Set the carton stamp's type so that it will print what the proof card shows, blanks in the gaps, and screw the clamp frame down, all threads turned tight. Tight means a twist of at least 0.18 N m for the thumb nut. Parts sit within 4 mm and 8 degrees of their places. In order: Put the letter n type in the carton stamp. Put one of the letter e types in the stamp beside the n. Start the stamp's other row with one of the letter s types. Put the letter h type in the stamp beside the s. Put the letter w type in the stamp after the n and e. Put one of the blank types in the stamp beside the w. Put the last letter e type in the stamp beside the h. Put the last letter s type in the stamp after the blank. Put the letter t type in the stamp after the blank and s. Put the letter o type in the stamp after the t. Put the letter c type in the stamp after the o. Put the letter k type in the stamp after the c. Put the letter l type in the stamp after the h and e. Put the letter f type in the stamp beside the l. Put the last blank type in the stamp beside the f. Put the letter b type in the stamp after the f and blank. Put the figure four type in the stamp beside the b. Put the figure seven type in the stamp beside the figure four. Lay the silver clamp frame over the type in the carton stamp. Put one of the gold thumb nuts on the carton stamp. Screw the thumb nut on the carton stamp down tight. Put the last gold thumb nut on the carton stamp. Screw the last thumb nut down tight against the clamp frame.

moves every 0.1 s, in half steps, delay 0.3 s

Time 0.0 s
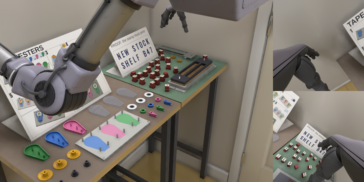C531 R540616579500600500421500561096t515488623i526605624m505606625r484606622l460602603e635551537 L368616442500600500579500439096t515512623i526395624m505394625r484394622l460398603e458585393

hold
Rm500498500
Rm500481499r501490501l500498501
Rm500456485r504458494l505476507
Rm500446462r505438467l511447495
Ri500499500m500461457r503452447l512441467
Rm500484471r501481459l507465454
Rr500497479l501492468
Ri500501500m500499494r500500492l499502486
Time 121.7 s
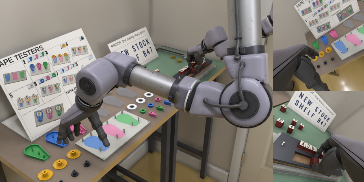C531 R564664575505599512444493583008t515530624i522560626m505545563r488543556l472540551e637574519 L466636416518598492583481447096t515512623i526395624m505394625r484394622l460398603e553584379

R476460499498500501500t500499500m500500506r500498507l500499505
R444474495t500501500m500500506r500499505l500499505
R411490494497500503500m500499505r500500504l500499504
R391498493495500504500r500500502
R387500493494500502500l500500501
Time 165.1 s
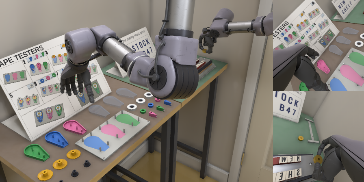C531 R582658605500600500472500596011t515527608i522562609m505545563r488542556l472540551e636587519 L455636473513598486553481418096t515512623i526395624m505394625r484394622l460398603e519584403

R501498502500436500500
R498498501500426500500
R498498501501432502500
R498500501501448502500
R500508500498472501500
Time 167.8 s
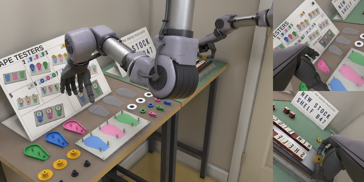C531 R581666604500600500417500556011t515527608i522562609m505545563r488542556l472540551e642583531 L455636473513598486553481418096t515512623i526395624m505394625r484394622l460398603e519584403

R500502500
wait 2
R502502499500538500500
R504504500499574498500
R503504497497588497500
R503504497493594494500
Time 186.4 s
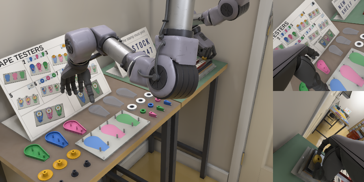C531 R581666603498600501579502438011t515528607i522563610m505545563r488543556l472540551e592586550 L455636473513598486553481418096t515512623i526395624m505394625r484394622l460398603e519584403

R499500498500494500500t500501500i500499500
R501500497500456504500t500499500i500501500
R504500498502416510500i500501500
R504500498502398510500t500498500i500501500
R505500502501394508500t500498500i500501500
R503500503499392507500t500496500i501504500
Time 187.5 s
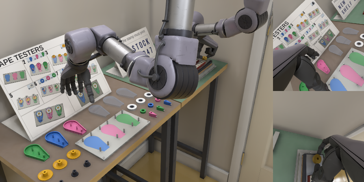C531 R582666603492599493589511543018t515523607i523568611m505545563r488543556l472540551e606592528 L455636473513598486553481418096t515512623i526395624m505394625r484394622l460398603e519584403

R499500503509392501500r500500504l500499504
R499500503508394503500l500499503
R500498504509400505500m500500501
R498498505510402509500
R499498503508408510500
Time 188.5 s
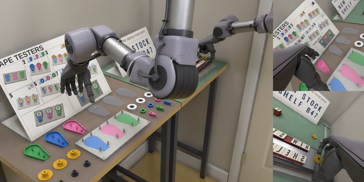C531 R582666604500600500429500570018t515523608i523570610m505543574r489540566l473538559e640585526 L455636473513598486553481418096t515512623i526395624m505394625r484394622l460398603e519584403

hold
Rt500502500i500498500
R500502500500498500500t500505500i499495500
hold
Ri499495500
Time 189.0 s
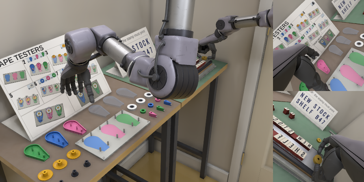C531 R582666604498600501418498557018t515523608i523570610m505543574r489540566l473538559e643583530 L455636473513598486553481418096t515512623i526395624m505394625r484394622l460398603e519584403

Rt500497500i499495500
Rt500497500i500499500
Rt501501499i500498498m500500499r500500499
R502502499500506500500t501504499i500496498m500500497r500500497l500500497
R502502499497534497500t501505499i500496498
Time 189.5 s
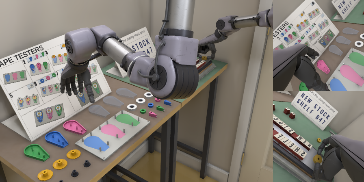C531 R582666604498600501417498556012t515526608i522564610m505543574r489540566l473538559e643583531 L455636473513598486553481418096t515512623i526395624m505394625r484394622l460398603e519584403

R502500499495564493500t500501500i500498499m500500497r500500497
R501500497495582493500t500502500i500497499m500500497r500500497l500500498
R503502497493592494500t501502499i500497498m500500497l500500498
R504502498492594492500t501504499i500496498m500500497r500500497l500500498
R501500497493602494500m500500497l500501498
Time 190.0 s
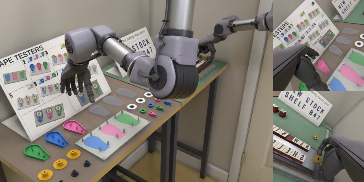C531 R582666604500600499434501575011t515527608i522563609m505543571r489540563l473538556e639585525 L455636473513598486553481418096t515512623i526395624m505394625r484394622l460398603e519584403

R501500497492606497500t501506498i500494498m500500497r500501497l500501498
R501502497493604499500m500500497l500501498
R498502496495604498500r500501498
R498502494497604499500m500501498r500501499l500501499
R498502494499608498500r500501499l500501499
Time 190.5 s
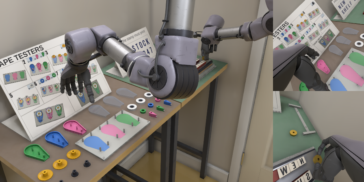C531 R583666604499600490520510597011t515527608i522563609m505544566r488540558l473539553e623591520 L455636473513598486553481418096t515512623i526395624m505394625r484394622l460398603e519584403

R496502495498606496500m500501499r500502499
R494502496500604496500
R494502496500604494500
R494502496499604492500
R493502499495604489500
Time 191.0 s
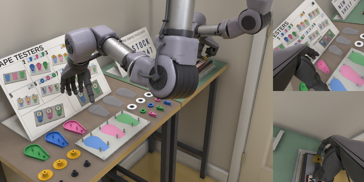C531 R582666603491599495593511535011t515528608i522563609m505545563r488543556l472540551e605592530 L455636473513598486553481418096t515512623i526395624m505394625r484394622l460398603e519584403

R493502499495594489500
R495502498496554495500
hold
hold
R499502498
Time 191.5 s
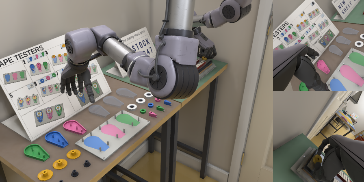C531 R581666603498600502583503444011t515528607i522563610m505545563r488543556l472540551e593587548 L455636473513598486553481418096t515512623i526395624m505394625r484394622l460398603e519584403

Rt501503500i500495498
R499500498t500501500i500499500
R499500498500488500500t500499500i500501500
R501500497502448506500
R504500498502410510500t500498500i500501500
R506500498501396508500i500501500
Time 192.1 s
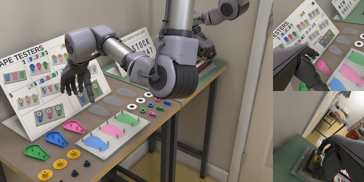C531 R581666603498600501579502438011t516528607i522563610m505545563r488543556l472540551e592586550 L455636473513598486553481418096t515512623i526395624m505394625r484394622l460398603e519584403

R503498503501396508500t500496500i500504500
R502500504499394507500t500497500i500505499m500499502r500499502l500499502
R503500503500394504500t500499501i500503500m500499506r500499505l500499504
R502500504501394502500t500500501i500501500r500499505l501498505
R502500506503394501500m500500506r500499505l500499505
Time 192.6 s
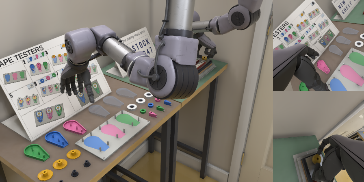C531 R582666602491600497599509509016t515525607i523566610m505545563r488543556l472540551e600591534 L454636473513598486553481418096t515512623i526395624m505394625r484394622l460398603e519584403

R502500506504396500500m500500506r500499505l500499504
R502498504507394501500r500498504
R499498503508394503500r500499503
R499500503508396503500m500500501l500500501
R498500505510400504500r500500501
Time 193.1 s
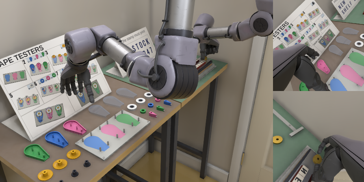C531 R582666603498599489545511589018t515524608i523569610m505544571r489541563l473538558e617592521 L455636473513598486553481418096t515512623i526395624m505394625r484394622l460398603e519584403

R498498505509402507500
R499498503508408510500
R499498503506414510500
R499498503504434509500
R499496503502468506500
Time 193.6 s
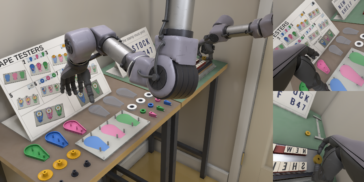C531 R582666604503600497452504588018t515524608i523569610m505544574r489540566l473538559e635587522 L454636473513598486553481418096t515512623i526395624m505394625r484394622l460398603e519584403

hold
hold
hold
R498502501t500503501i500497500
Rt500505501i499495500
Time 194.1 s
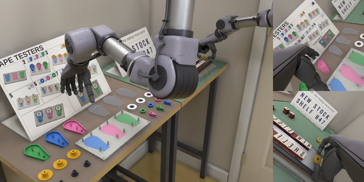C531 R582666604498600502418497557018t515524608i523569610m505544574r489540566l473538559e643583530 L455636473513598486553481418096t515512623i526395624m505394625r484394622l460398603e519584403

R500502500t500504500i499495500
Rt500498500i499495500
Ri499495500
Rt500499499i500499499
Rt501504499i500497498m500500498r500500498l500500499
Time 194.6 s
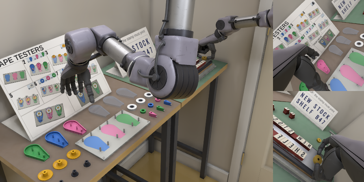C531 R582666604498600501418497557013t515527609i523565610m505544574r489540566l473538559e643583530 L455636473513598486553481418096t515512623i526395624m505394625r484394622l460398603e519584403

R502500499498504501500t501503499i500498498m500500497r500500497l500500497
R502500499497534497500t500503500m500500497r500500497
R502500499495564493500i500497499m500500497r500500497l500500498
R500502496495580493500t500503499m500500497r500500497l500501498
R503502497492592492500i500496499m500500497
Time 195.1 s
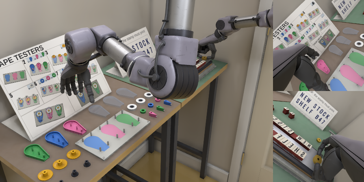C531 R582666604497600501418497558012t516526608i522562609m505544572r489540564l473538558e643583530 L455636473513598486553481418096t515512623i526395624m505394625r484394622l460398603e519584403

R503502497491596493500t501504498m500500497r500501498l500501498
R501502497493600494500i500495498m500500497r500501498l500501498
R500502496494604496500t502505499i500494498m500500497r500501497l500501498
R500502496493606499500l500501498
R500504494494608500500m500501498r500501498l500501498
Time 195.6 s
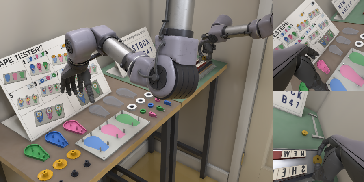C531 R582666604501600493480507598011t515527608i522562609m505544567r489541560l473539555e630589520 L455636473513598486553481418096t515512623i526395624m505394625r484394622l460398603e519584403

R498504494497604499500t502505498
R495504493499608498500
R495504493498606496500
R494504496500606494500
R494504496500606494500
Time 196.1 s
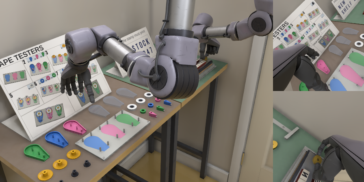C531 R583666603492599491571512569011t515527608i522562609m505545564r488542557l472540552e612592524 L455636473513598486553481418096t515512623i526395624m505394625r484394622l460398603e519584403

R492504497499606492500
R493504499495606489500
R493502499495594489500
R496502500498554494500
R497502499497516499500
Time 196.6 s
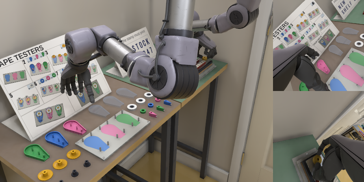C531 R582666603493600501597507477011t515528607i522563610m505545563r488542557l472540551e597590540 L455636473513598486553481418096t515512623i526395624m505394625r484394622l460398603e519584403

hold
hold
R499502498t501502500i500495498
R499500498499492503500t500501500i500499500
R501500497500456506500t500499500i500501500
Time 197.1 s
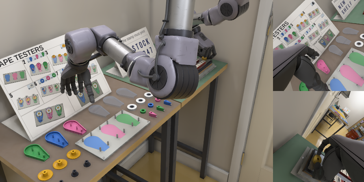C531 R581666603498600501578502438011t516528607i522563610m505545563r488542557l472540551e592586550 L455636473513598486553481418096t515512623i526395624m505394625r484394622l460398603e519584403

R504500498501416508500
R504500498502398510500t500498500i500501500
R503500501501396508500t500498500i500502500
R503500503500392506500t500496500i500504500
R502500504500392504500i501505499m500499502r500499502l500499502
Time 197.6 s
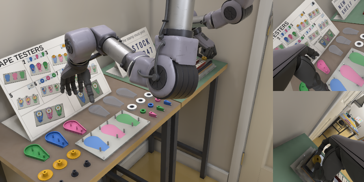C531 R582666602494600500594505467012t516527607i522564610m505545563r488542557l472540551e595589543 L454636473513598486553481418096t515512623i526395624m505394625r484394622l460398603e519584403

R502500504500394504500t500499501m500499505r500499504l500498503
R502500504501394502500m500499507r500499505l501498505
R502500506504394500500m500500506r500499505l500499504
R502500504507396501500m500500505r500499505l500499504
R499500503507394501500
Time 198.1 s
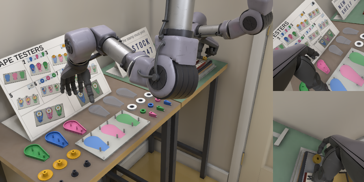C531 R582666603493599490578512561018t515523607i523569609m505544566r488541559l473539553e609592526 L455636473513598486553481418096t515512623i526395624m505394625r484394622l460398603e519584403

R499500503508394503500m500500502l500500502
R500498504509398507500r500500501
R500498504510402509500
R499498503508410510500
R497498503506416510500
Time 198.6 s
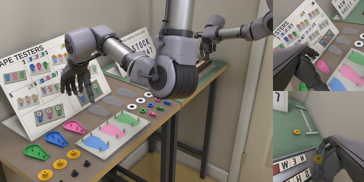C531 R582666603502600492491508599018t516524608i523570609m505543573r489540565l473538559e627590519 L454636473513598486553481418096t515512623i526395624m505394625r484394622l460398603e519584403

R499498503506428508500
R499498503502462506500
R498498501499488503500
hold
hold
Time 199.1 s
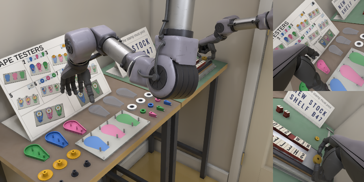C531 R582666604499600501421498561018t516524608i523570609m505543574r489540566l473538559e642584529 L455636473513598486553481418096t515512623i526395624m505394625r484394622l460398603e519584403

R500502500t500502500i500498500
R500504500t500504500i500495500
hold
Ri500495500
Rt500497500i500495500
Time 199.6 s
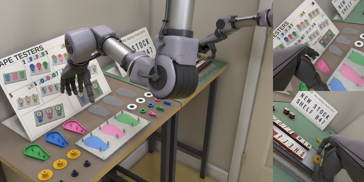C531 R582666604498600501418498556017t516524608i523569609m505543574r489540566l473538559e643583531 L455636473513598486553481418096t515512623i526395624m505394625r484394622l460398603e519584403

Ri500495500
Rt500500499i500499499
R502502499500506500500t500504499i500498498m500500497r500500497l500500498
R502502499498534496500t500503499
R501500497495564493500t500502500m500500497r500500497l500500497
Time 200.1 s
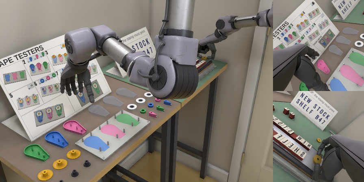C531 R581666605497600501418497557013t515525608i522562610m505543574r489540566l473538559e643583531 L454636473513598486553481418096t515512623i526395624m505394625r484394622l460398603e519584403

R501500497495580493500t501502500m500500497r500500497
R503502497493588494500t501503500i500497499m500500497l500500498
R503502497493596494500t501503499i500496499m500500497r500500497l500500498
R502502499493600494500m500500497r500501498l500501498
R501502497491606495500m500501498r500501498l500501498
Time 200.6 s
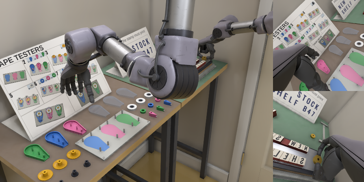C531 R582666604501600497447502585011t515527608i522563609m505544570r489540562l473538556e637587523 L455636473513598486553481418096t515512623i526395624m505394625r484394622l460398603e519584403

R502502495493606499500t501503499m500501498r500501499
R502502495496606500500t501504499i500495498r500501499l500501499
R500504494496606500500t501505499i499494498m500500498r500501498l500501498
R500504494497606497500
R497504493498606496500
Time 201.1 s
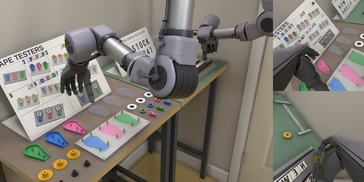C531 R582666604496599490538510592011t515528608i522562609m505544566r488541558l473539553e619591520 L454636473513598486553481418096t515512623i526395624m505394625r484394622l460398603e519584403

R495504493500604494500m500501499r500501499
R495504493499606492500
R493504494499606492500
R493504494498608490500
R492502497496594491500
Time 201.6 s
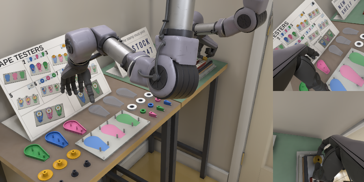C531 R582666603491600497598510516011t515528608i522562609m505545563r488543556l472540551e602591533 L455636473513598486553481418096t515512623i526395624m505394625r484394622l460398603e519584403

R494502496496552495500
hold
hold
Ri499493497
Rt501503500i500495498
